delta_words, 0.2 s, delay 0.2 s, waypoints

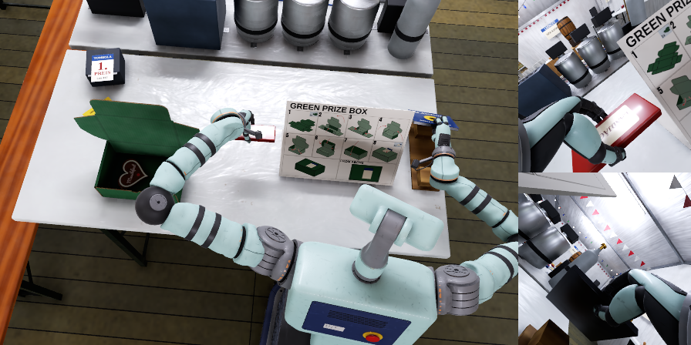R 593 1212 707, 14 64 75, 11 -77 63, 5, tips 13 32 103, 17 50 104, 3 50 104. L -7 1176 657, 20 97 -9, -11 -7 -99, 50, tips 13 -8 104, 18 -71 105, 4 -70 105. Base. Camera 2111, 2 91 40, 100 -2 0

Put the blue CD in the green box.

R down 1 tipaway 0 close 5t502513495i500490496m500495497 L down 1 tipaway 1 close 14t500490499i500506500m500505499 B500500500
